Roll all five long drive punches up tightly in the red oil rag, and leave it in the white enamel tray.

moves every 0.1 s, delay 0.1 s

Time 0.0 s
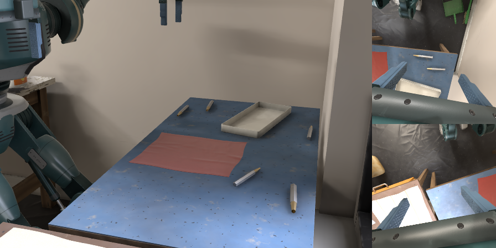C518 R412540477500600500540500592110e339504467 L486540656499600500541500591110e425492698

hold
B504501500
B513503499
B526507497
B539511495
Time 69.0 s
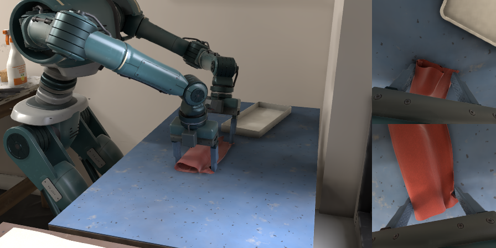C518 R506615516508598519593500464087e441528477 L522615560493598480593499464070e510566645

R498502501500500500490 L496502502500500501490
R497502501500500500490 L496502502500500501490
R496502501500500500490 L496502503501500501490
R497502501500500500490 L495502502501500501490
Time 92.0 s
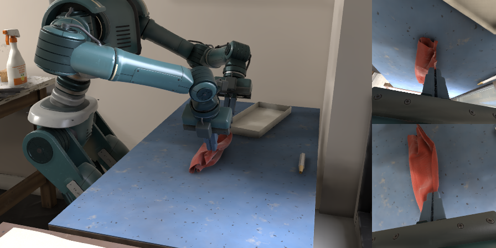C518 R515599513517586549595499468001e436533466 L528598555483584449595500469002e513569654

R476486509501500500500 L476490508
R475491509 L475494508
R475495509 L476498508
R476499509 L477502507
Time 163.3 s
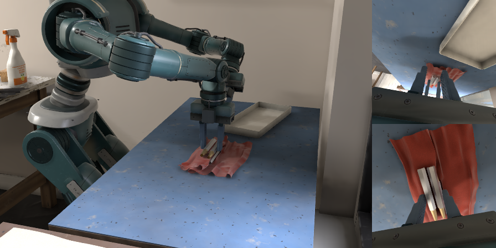C518 R517611536500600500594500466035e470539479 L526600582479582447593500464030e512560683

hold
hold
R500500500500500500469
hold
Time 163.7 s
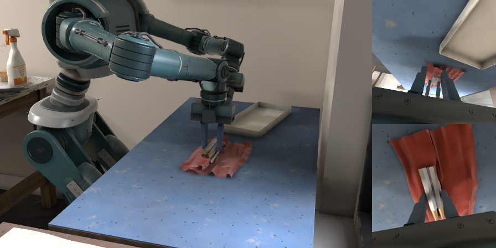C518 R517611536500600500594500466030e471539479 L526600582479582447593500464030e512560683

hold
hold
hold
hold
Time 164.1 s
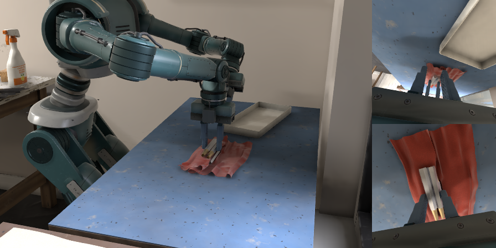C518 R517611536500600500594500466030e471539479 L526600582479582447593500464030e512560683

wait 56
R500500500500500500510
R500500500500500500507
R500499500
hold
hold
hold
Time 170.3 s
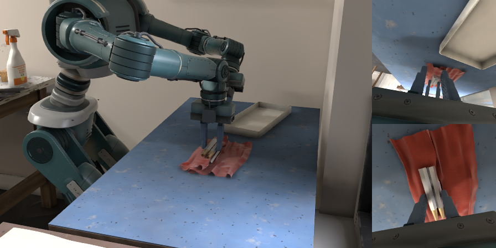C518 R517611536500600500594500466036e471539479 L526600582479582447593500464030e512560683

hold
hold
hold
R499501500500500500496
R498501501500500500492
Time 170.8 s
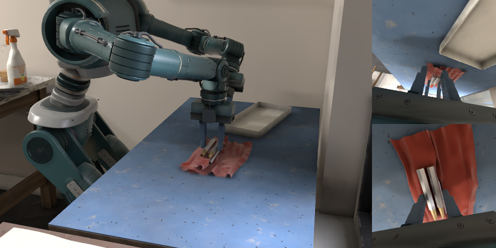C518 R517611536500600500594500466037e471539479 L526600582479582447593500464030e512560683

R498501501
R498501501
hold
R499501500500500500469
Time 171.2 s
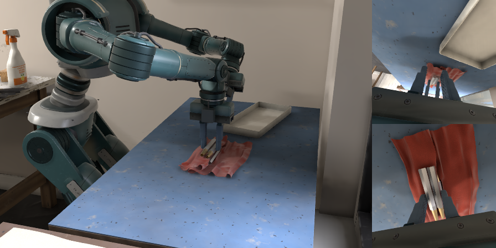C518 R517611536500600500594500466031e470539479 L526600582479582447593500464030e512560683

hold
hold
hold
hold
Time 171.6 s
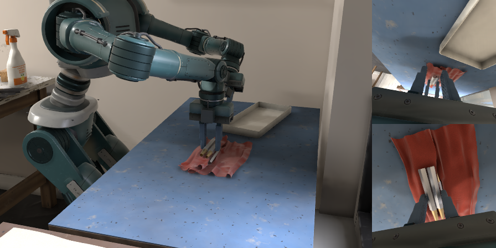C518 R516611536500600500594500466030e470539479 L526600582479582447593500464030e512560683

hold
hold
hold
hold
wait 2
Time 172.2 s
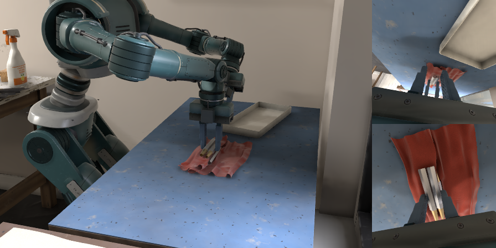C518 R516611536500600500594500466030e470539479 L526600582479582447593500464030e512560683

hold
hold
hold
hold
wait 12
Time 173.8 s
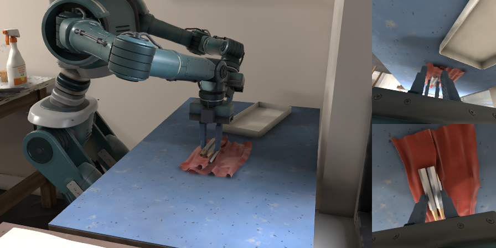C518 R516611536500600500594500466030e470539479 L526600582479582447593500464030e512560683

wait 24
R499501501
R498501501
R497501501
R497501501
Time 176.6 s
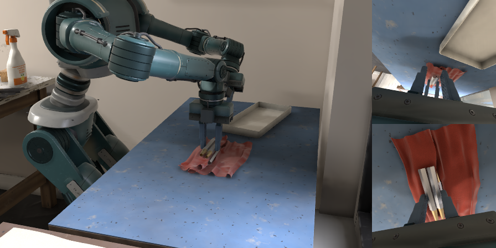C518 R516611536501600500594500466030e470539479 L526600582479582447593500464030e512560683

R496501501
R497501501
hold
hold
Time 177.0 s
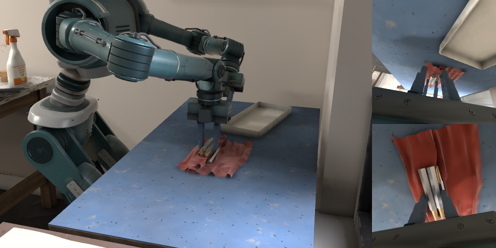C518 R515611537501600500594499466030e470539478 L526600582479582447593500464030e512560683

hold
hold
hold
hold
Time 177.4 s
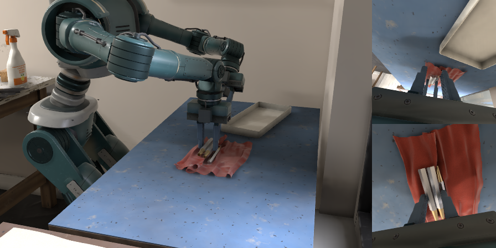C518 R515611537501600501594500466030e470539478 L526600582479582447593500464030e512560683

hold
hold
hold
hold
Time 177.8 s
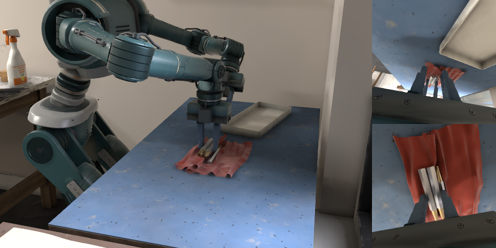C518 R515611537501600501594500466030e470539478 L526600582479582447593500464030e512560683

hold
hold
hold
hold
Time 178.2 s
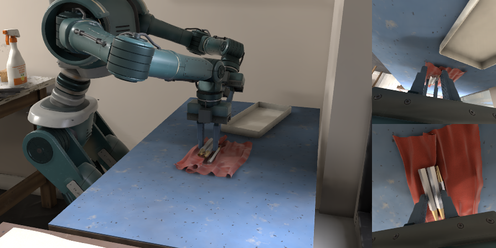C518 R515611537500600501594500466030e470539478 L526600582479582447593500464030e512560683

R500498500
R501495500
R503495499
R505497499
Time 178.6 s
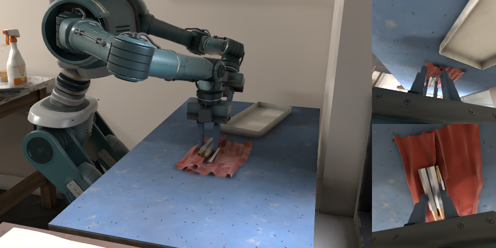C518 R515611537500600500594500466030e470539478 L526600582479582447593500464030e512560683

R504500499
R503501499e502496501
R501503499
R501503500
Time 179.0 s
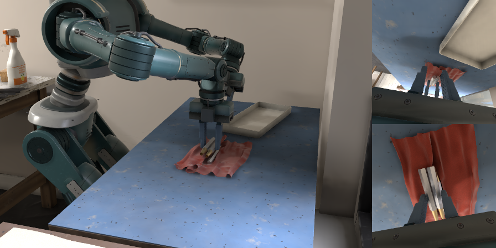C518 R516610536500600500594500466030e470538479 L526600582479582447593500464030e512560683

hold
hold
hold
R499501500
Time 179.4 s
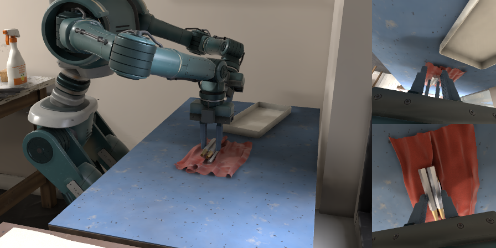C518 R517611536500600500594500466030e471538479 L526600582479582447593500464030e512560683

hold
hold
hold
hold
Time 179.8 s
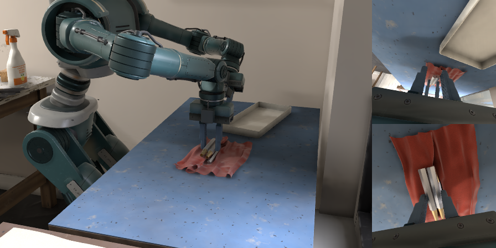C518 R516611536500600500594500466030e471538479 L526600582479582447593500464030e512560683

hold
hold
hold
hold
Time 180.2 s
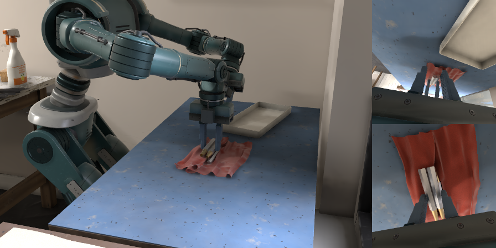C518 R516611536500600500594500466030e471538479 L526600582479582447593500464030e512560683

hold
hold
R500501500500500500510
R501500500500500500503
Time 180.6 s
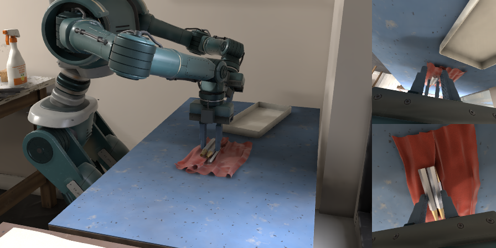C518 R516611536500600500594500466030e471538479 L526600582479582447593500464030e512560683

hold
R501498500500500500497
hold
R500499500
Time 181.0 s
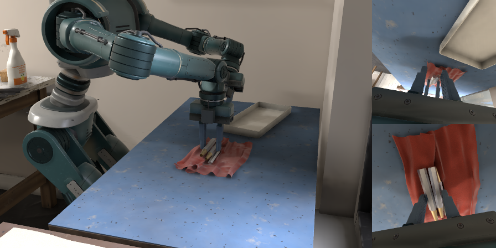C518 R517611536500600501594500466036e471538479 L526600582479582447593500464030e512560683

hold
hold
hold
hold
